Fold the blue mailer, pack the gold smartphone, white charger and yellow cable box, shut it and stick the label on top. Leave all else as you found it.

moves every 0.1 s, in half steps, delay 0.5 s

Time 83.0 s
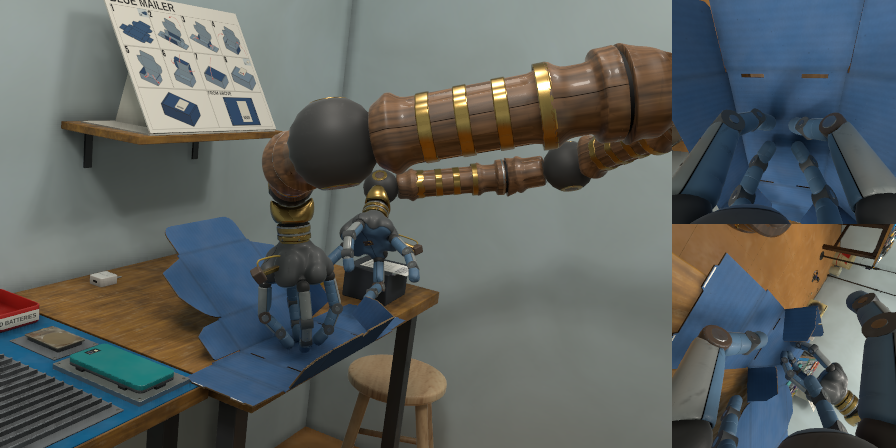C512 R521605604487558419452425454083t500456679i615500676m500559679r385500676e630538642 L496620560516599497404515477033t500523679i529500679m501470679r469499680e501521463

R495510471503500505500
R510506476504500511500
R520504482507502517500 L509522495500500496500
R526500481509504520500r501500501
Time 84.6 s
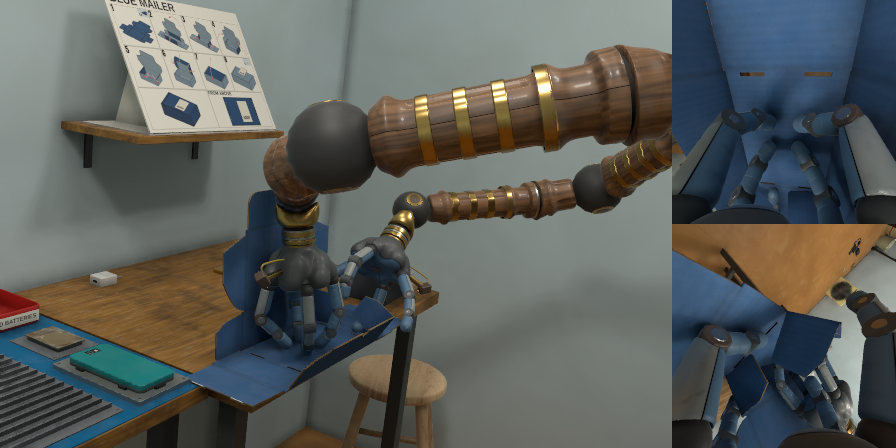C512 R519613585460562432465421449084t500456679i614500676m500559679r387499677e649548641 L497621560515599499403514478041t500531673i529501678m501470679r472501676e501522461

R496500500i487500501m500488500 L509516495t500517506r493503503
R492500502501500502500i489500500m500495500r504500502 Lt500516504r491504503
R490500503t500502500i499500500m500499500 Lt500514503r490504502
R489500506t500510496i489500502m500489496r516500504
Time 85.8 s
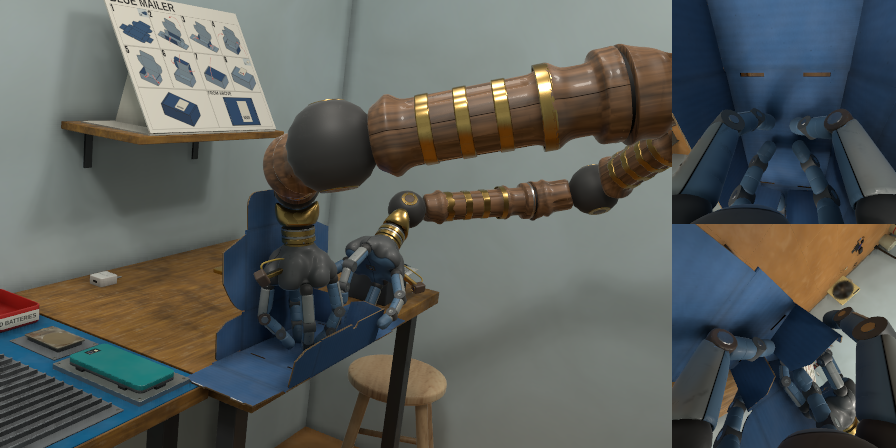C512 R516613587459561432467421448035t500473673i577501681m500527671r408499683e647549640 L497621560514599499403514478035t500524676i530500679m501470679r471502678e500521461

R496500500 Lt500506503r498509499
R496502500 Lt500507504r496509499
R497504499 L502512492t500511505r496509499
R497504499 L504502491t500514507r497506500
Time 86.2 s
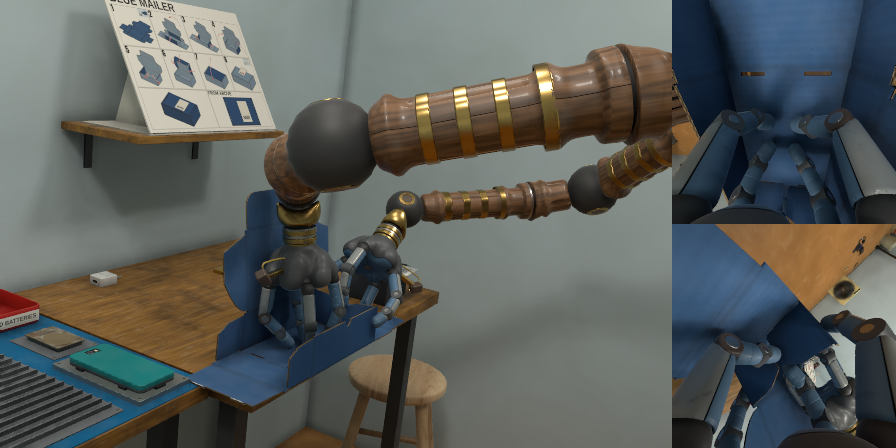C512 R515613588459561432467421448014t500481671i577502681m500514667r415501683e645549640 L497620560514599499403513478037t500526677i530500679m501470679r470493680e500521461

R497504499 L507480487499498498500t500517507r500501501
Rt501500500i470496497r525497500 L506454483501498502500t500517507r502495501
Rt501500500 L507424476507498508500t500505501r503494501e483458461
Rt501500500m501499499 L510410469509498511500t500492497e482448446
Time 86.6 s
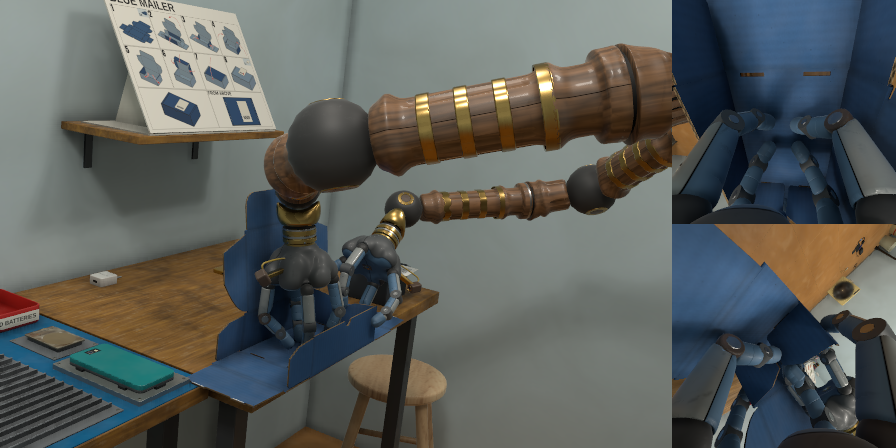C512 R514614588460562432467421448012t500482671i577502680m500514667r415501683e645549640 L497620560513599499403513478036t500525677i530500679m501470679r470501678e500521461

Rt501500500 L510426449509500509500t500488495e486460430
Rt501500500i471496497e494496501 L513450429507502505500r501499500e494476414
Rt501500500m501499500 L513470408507502501500t500495498e501488399
Rt501500500 L514486397505502497500e509496388
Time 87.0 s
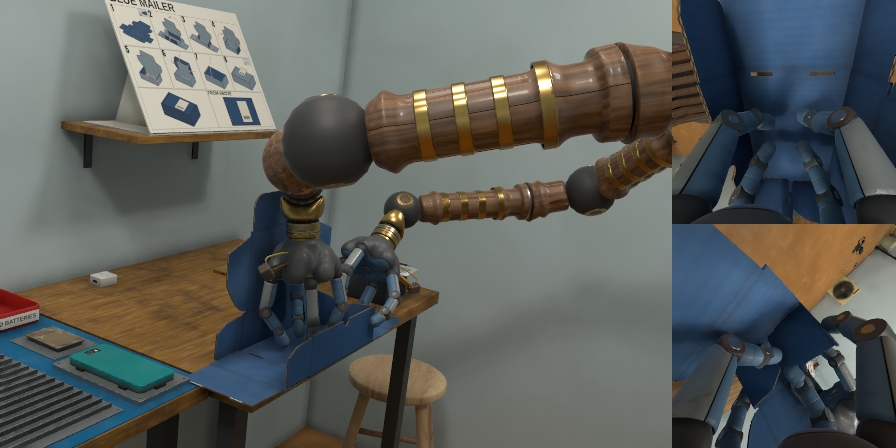C512 R514614588459561432468421448012t500483670i576504680m500514667r415502683e645549640 L497616558512599500403512477052t500541684i530500679m501470679r468505679e499519457

Rt501500500m502499500 L515494391505504493500e517500386
Rt501500500m502499499 L516498393503504494500
Rt501500500 L513510395502504492500
Rt501501500 L511522396501504490500
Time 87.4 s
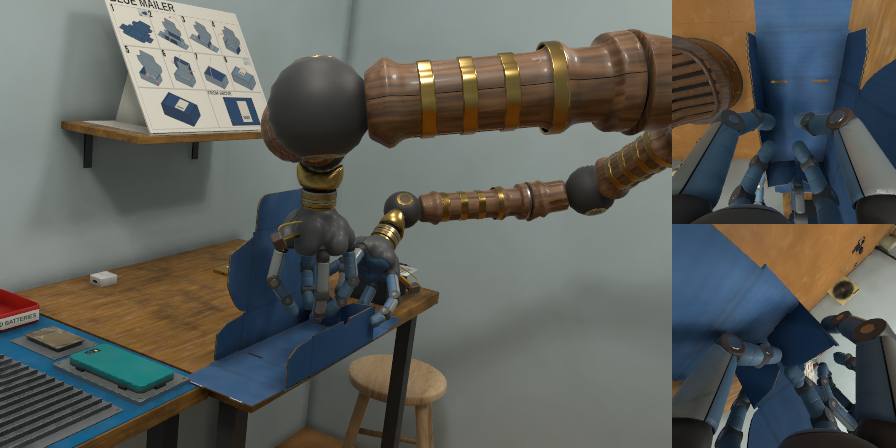C512 R514614588459561432468421448012t500482670i576503680m500514667r414502683e645549640 L500600548504600507403506478042t500532680i530500679m501470679r470501679e496509441

Rt501501500i470496497r525497500 L509532397501504490500
Rt501501500 L508536399500506488500e539508417
Rt501501500r524497500 L507536400500506488500
Rt501501500 L507536400499504489500
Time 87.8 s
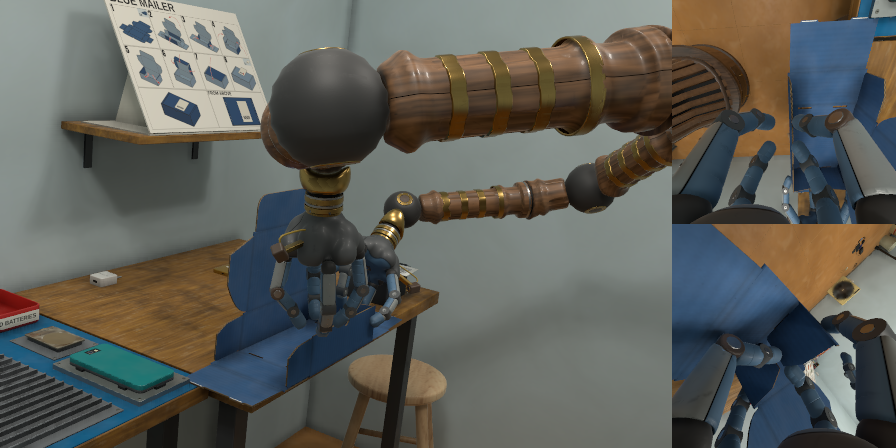C512 R514614588459561432468421448012t500482670i576503680m501513667r414501683e645548640 L503598525507599511402509481040t500530679i530500679m501470679r470500679e500508415

Rt502500500 L508536399499504489500
Rt502501500 L507534405500504491500
Rt502501500i469495496 L506526424501504493500
Rt502501500r523497500 L504518450499504494500
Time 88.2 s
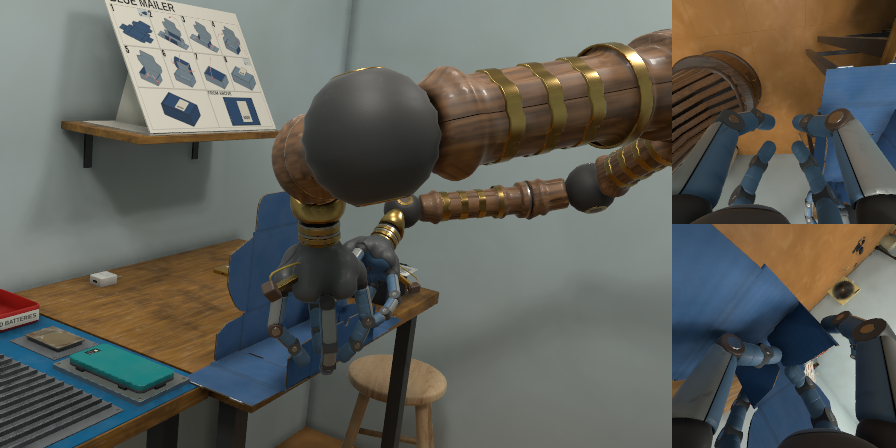C512 R514614588459561432468421448012t500482671i576503680m501514667r414501683e645548640 L505604503514598513403516484040t500530679i530500679m501470679r470500679e509511393

Rt502501500 L503510476
Rt502501499 L501502493
Rt502501500m501498499
Rt502501500
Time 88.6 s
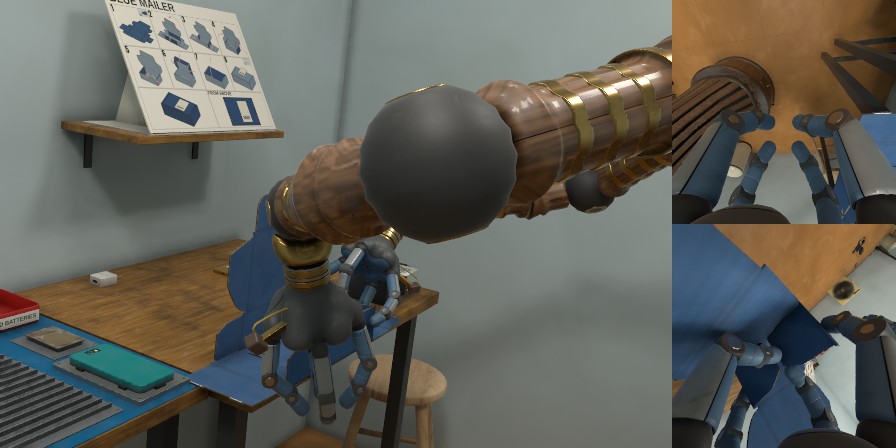C512 R514614588459561432468421448012t500482671i576503680m501514667r414501683e645548640 L507612481522597513404524488040t500530679i530500679m501470679r470500679e520514376

Rt502501500i469495496r523497500 L503498501t500492501i506500499m499506500r494500499
Rt502501499 Le495494503
Rt502501499i468495496r522497500 Lt500492501i513500504r487500504
Rt502501499 Lt500491499i513500504m500506500r487500504
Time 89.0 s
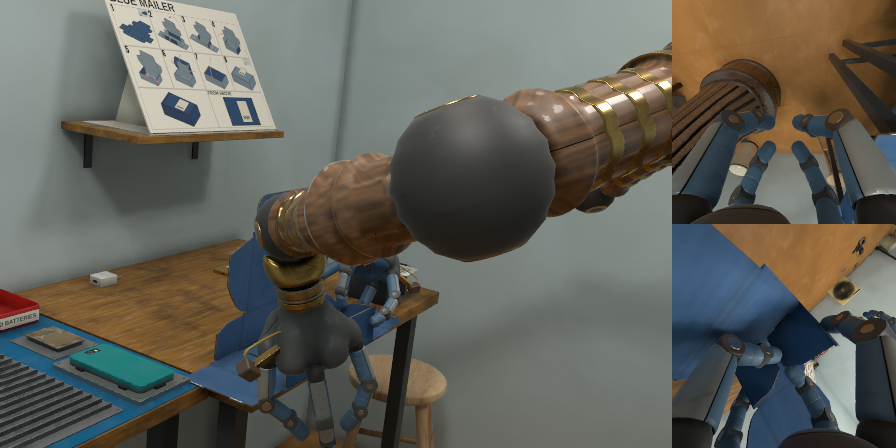C512 R514614588460561432468421448012t500482671i576503680m501514667r414501683e645548640 L507615474525596512404527489040t500530679i530500679m501470679r470500679e523514372

Rt502501500 Li513500504m500506500r487500504
Rt502501500m501498498 Li513500503m500506500r487500503
Rt502501500 Li513500502m500506499r487500502
Rt502501499r522497500 Li514500502m500505500r486500502
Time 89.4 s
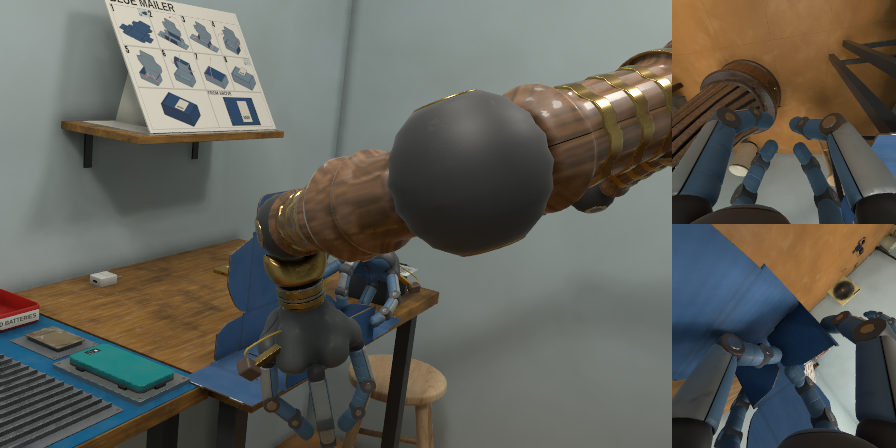C512 R514614588460561432468421448012t500482671i576503680m501513667r414501683e645548640 L507615474525596512404526489029t500523680i535500678m500475679r466500678e523513372

Rt502501500i468495496 Li514500501r486500501
Rt502501500i467495496r521497500 Li514500501r486500501
Rt502501500 Li514500500r486500500
Rt502501500 Li514500500r486500500
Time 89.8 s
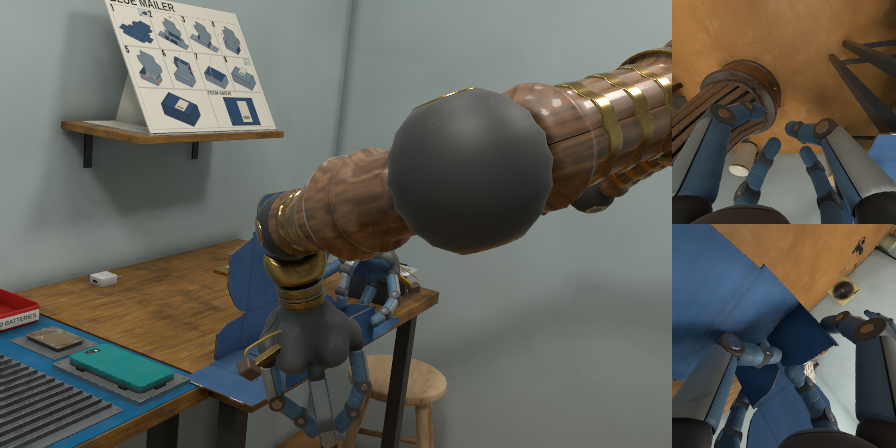C512 R514614588460561432468421448012t500482671i576503680m501513667r414501683e645548640 L507615474525596512404526489015t500515679i551500684m500481679r450500684e523513372

Rt502501500i468495496 Li514500499r486500499
Rt502501500 Li514500499r486500499
Rt502501500i467495496 L502500504i514500498r486500498
Rt502501500 L502502508i514500498r486500498
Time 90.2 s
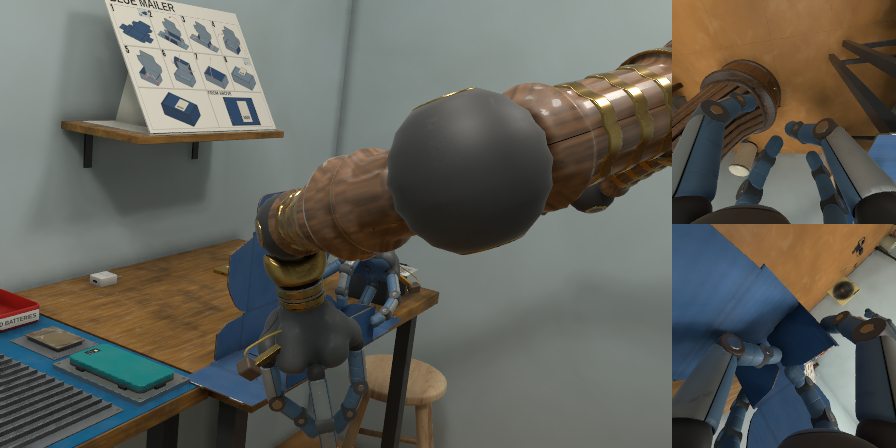C512 R514614588460561432468421448012t500482671i576503680m501513666r414501682e645548640 L507615474525596512404526489011t500515679i567500685m500485679r433500685e523513372

Rt502501500 L502506515i514500497r486500497
Rt502501499i468495496 L503508519500498500500i514500497r486500497
Rt502501499 L503508519i514500496r486500496
Rt502501499 L502506520i514500496r486500496
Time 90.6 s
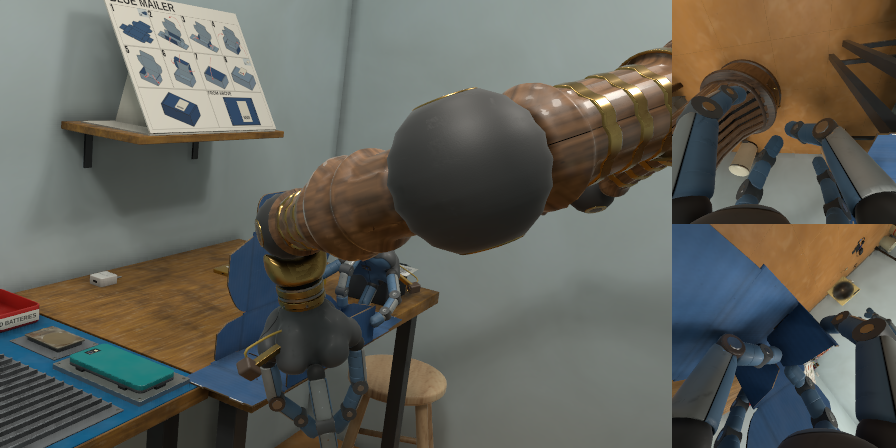C512 R514614588460561432468421448012t500482671i575503680m501513666r413501682e644548640 L507615474525596512404526489011t500515679i584500685m500485679r416500685e523513372

Rt502501500r521497501 L502506520i513500495r487500495
Rt502501500i467495496 L502508520i513500495r487500495
Rt502501500 L503508521501498502500i511500495r488500495
Rt502501499i468495496 L500508521i510500495r489500494
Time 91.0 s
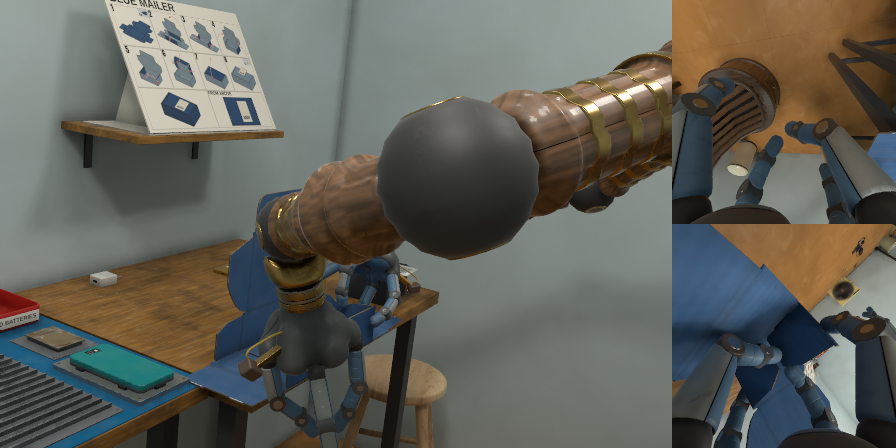C512 R514614588460561432468421448012t500482671i575503680m501513666r413501682e644548640 L507617477525596512404527488011t500515679i601500682m500485679r399500682e521515375

Rt502501499 L486506519500500500500i507500495r492500495
Rt502501500 L469502522500502500500i507500496r493500496
Rt502501500i467495496 L448500531498506501500i507500495r492500495e466496551
Rt502501500 L435498540496510502500i508500495r492500495e455492571
